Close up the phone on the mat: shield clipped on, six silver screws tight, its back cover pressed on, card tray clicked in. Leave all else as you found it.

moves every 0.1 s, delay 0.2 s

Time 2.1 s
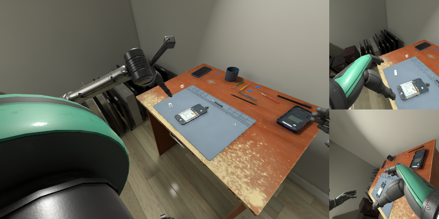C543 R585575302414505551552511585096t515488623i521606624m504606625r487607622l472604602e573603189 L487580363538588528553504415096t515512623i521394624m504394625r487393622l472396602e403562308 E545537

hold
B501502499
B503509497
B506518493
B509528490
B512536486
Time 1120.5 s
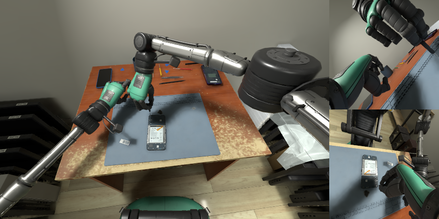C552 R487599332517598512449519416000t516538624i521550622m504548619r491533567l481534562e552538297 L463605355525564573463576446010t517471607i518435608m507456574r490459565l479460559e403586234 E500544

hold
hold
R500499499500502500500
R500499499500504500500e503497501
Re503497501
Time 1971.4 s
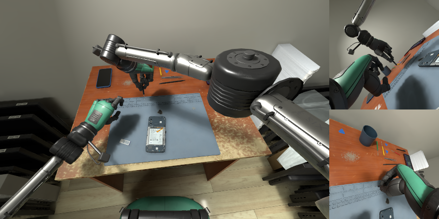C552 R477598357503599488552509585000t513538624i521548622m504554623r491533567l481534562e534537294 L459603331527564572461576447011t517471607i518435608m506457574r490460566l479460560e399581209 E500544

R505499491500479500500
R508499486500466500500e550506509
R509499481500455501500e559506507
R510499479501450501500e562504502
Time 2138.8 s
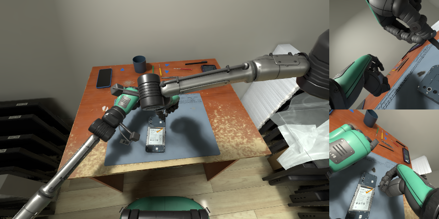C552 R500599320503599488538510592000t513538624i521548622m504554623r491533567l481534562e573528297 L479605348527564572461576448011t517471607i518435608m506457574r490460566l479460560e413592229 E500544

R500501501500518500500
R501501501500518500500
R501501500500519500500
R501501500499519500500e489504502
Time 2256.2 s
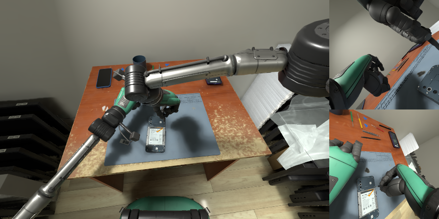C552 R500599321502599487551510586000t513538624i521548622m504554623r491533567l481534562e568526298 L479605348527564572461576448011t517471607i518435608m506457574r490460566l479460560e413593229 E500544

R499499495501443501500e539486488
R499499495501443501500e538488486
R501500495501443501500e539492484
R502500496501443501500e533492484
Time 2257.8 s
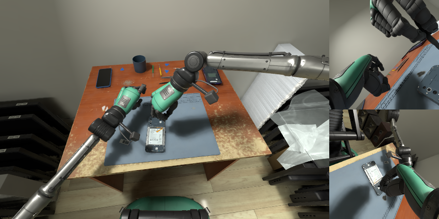C552 R503599318500599511421507439000t513538624i521548622m504554623r491533567l481534562e590533290 L479604348527564572461576448011t517471607i518435608m506457574r490460566l479460560e413592229 E500544

R502500503501450500500
R501500503501460500500e469499510
R501500502501478500500
R500501501501494499500
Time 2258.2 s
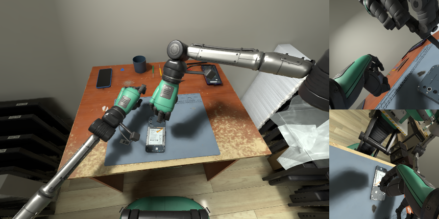C552 R504599319491599509478507403000t513538624i521548622m504554623r491533567l481534562e577535295 L479605348527564572461576448011t517471607i518435608m506457574r490460566l479460560e413592229 E500544

R501502499500504499500
R500501499500506499500
R500500499500505500500
hold
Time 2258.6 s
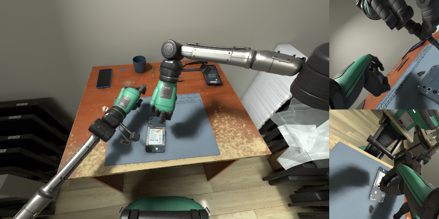C552 R504599319492599509480507402000t513538624i521548622m504554623r491533567l481534562e576534296 L479605348527564572461576448011t517471607i518435608m506457574r490460566l479460560e413592229 E500544

R500500500
hold
hold
R500500500500502500500
R500500500500503500500
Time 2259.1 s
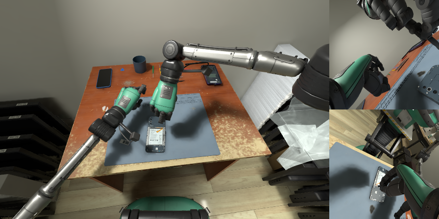C552 R503599319492599509478507403000t513538624i521548622m504554623r491533567l481534562e576534295 L479605348527564572461576448011t517471607i518435608m506457574r490460566l479460560e413592229 E500544

R500500499500503500500
hold
hold
hold
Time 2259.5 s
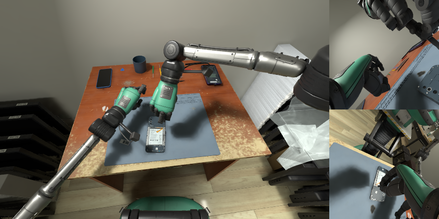C552 R503600319492599510475507404000t513538624i521548622m504554623r491533567l481534562e577535295 L479605348527564572461576448011t517471607i518435608m506457574r490460566l479460560e413592229 E500544

R500499500500502500500
R500499500500504500500
hold
hold
R500500500500502500500
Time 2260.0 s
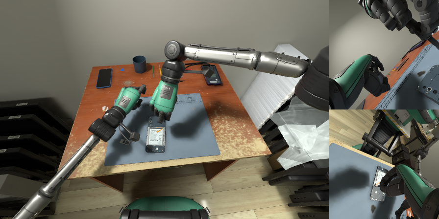C552 R503599319493599510471507405000t513538624i521548622m504554623r491533567l481534562e578535295 L479605348527564572461576448011t517471607i518435608m506457574r490460566l479460560e413592229 E500544

R500500500500503500500
R500500500500503500500
hold
hold
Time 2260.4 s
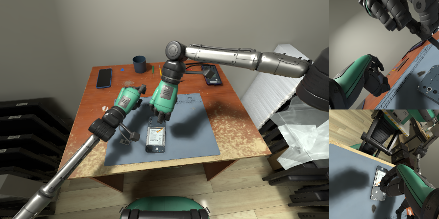C552 R503600319493599510468507405000t513538624i521548622m504554623r491533567l481534562e579535295 L479605348527564572461576448011t517471607i518435608m506457574r490460566l479460560e413592229 E500544

R500499499500502500500
R500499499500504500500
hold
hold
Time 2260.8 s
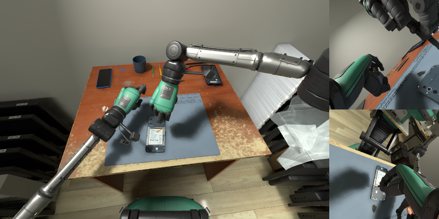C552 R503599319493599510465507407000t513538624i521548622m504554623r491533567l481534562e579535294 L479605348527564572461576448011t517471607i518435608m506457574r490460566l479460560e413592229 E500544

R500501500
hold
R500501500
hold
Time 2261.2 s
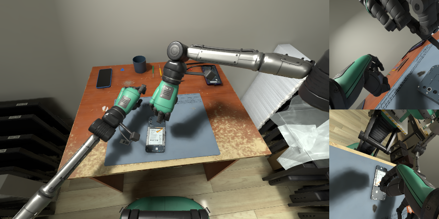C552 R503600319493599510465507407000t513538624i521548622m504554623r491533567l481534562e580535294 L479605348527564572461576448011t517471607i518435608m506457574r490460566l479460560e413592229 E500544

hold
hold
hold
R500499500
R500499500500501500500
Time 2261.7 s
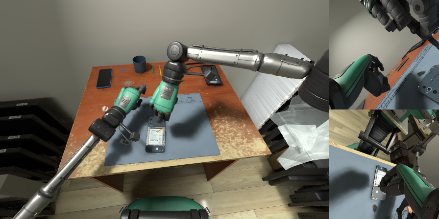C552 R503600319493599510465507407000t513538624i521548622m504554623r491533567l481534562e579535294 L479605348527564572461576448011t517471607i518435608m506457574r490460566l479460560e413592229 E500544

R500499500500502500500
R500499499500503500500
R500499499500504500500
R500500500500503500500
